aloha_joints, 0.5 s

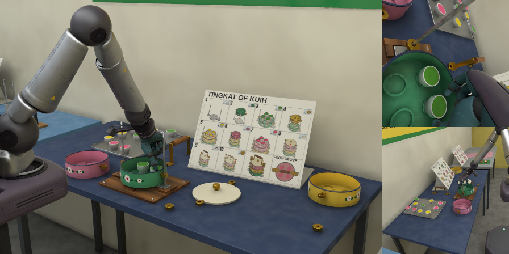R joints 55 39 41 119 -35 2 -36, 500 -93 71, 12 -26 -96, 79 61 -7, 30, tips 15 16 124, 15 78 125, 6 44 65, -10 41 58, -22 41 51. Torso joints 650. Base. Camera -591 -1074 659, 76 58 -30, 60 -80 -1
[0.952, 0.675, 0.721, 2.077, -0.608, 0.027, -0.623, 0.32, 0.015, 0.016, 0.124, 0.015, 0.078, 0.125, 0.006, 0.044, 0.065, -0.010, 0.041, 0.058, -0.022, 0.041, 0.051, 0.650, 0.000, 0.000, 0.000]

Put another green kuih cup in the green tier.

[0.965, 0.671, 0.738, 2.076, -0.607, 0.040, -0.623, 0.33, 0.015, 0.015, 0.124, 0.015, 0.079, 0.125, 0.006, 0.043, 0.074, -0.010, 0.040, 0.063, -0.022, 0.039, 0.059, 0.650, 0.000, 0.000, 0.000]
